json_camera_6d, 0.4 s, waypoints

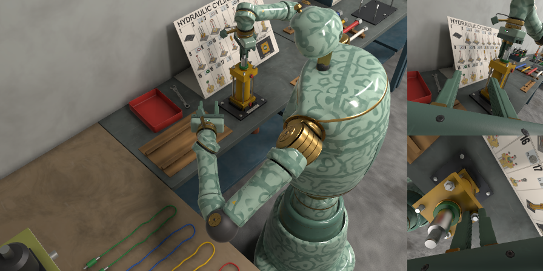R 164 -312 1732, 3 68 73, -34 -68 65, 12. L 18 -110 1516, 5 -71 70, 100 1 -6, 44. Base. Camera 1271, -4 -68 -73
{"right": {"position": [0.164, -0.312, 1.732], "rotation": [-0.939, 0.271, -0.210, -0.342, -0.683, 0.646], "gripper": 0.012}, "left": {"position": [0.018, -0.110, 1.516], "rotation": [-0.033, -0.704, -0.709, 0.998, 0.014, -0.060], "gripper": 0.044}, "base": [0.000, 0.000, 0.000]}

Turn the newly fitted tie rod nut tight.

{"right": {"position": [0.164, -0.313, 1.733], "rotation": [-0.969, 0.202, -0.140, -0.243, -0.705, 0.667], "gripper": 0.027}, "left": {"position": [0.019, -0.110, 1.516], "rotation": [-0.032, -0.704, -0.710, 0.998, 0.014, -0.059], "gripper": 0.044}, "base": [0.000, 0.000, -0.001]}
